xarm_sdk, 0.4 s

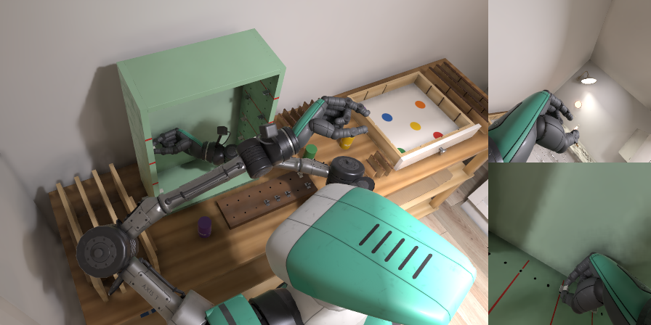R 649 154 208, 2 100 1, 100 -2 -7, 2, tips 15 33 124, 16 57 125, 7 44 69, -10 41 61, -22 40 55. L 282 -159 574, -63 -77 11, -76 58 -30, 9, tips 15 -30 124, 15 -65 125, 7 -43 74, -10 -40 66, -22 -39 59. Base. Camera -32 327 1126, 47 -34 -81, -46 -88 10
right.set_servo_cartesian([648.9, 154.5, 208.1, -77.7, -86.1, -13.7])
right.set_gripper_position(20)
right.move_thumb(15.1, 33.3, 123.8)
right.move_index(15.9, 57.1, 125.5)
right.move_middle(6.5, 44.0, 68.6)
right.move_ring(-9.8, 41.4, 60.9)
right.move_little(-21.7, 40.2, 55.3)
left.set_servo_cartesian([281.7, -159.3, 574.4, -68.8, -71.6, 120.6])
left.set_gripper_position(81)
left.move_thumb(15.0, -29.6, 123.9)
left.move_index(15.1, -64.5, 125.2)
left.move_middle(6.7, -43.0, 74.1)
left.move_ring(-9.7, -40.4, 65.6)
left.move_little(-21.5, -39.1, 59.3)
base.move(0.0, 0.0, 0.0)

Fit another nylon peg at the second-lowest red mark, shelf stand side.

right.set_servo_cartesian([648.0, 158.4, 207.7, -77.7, -86.1, -14.1])
right.set_gripper_position(1)
right.move_thumb(15.3, 37.4, 122.6)
right.move_index(16.1, 52.3, 124.0)
right.move_middle(6.5, 43.9, 68.9)
right.move_ring(-9.9, 41.1, 61.5)
right.move_little(-21.3, 39.7, 55.6)
left.set_servo_cartesian([281.6, -159.2, 574.5, -68.9, -71.5, 120.7])
left.set_gripper_position(83)
left.move_thumb(14.9, -29.4, 123.9)
left.move_index(14.9, -64.4, 125.1)
left.move_middle(6.6, -43.0, 74.3)
left.move_ring(-9.9, -40.9, 65.1)
left.move_little(-21.3, -39.1, 59.3)
base.move(0.1, 0.0, 0.0)
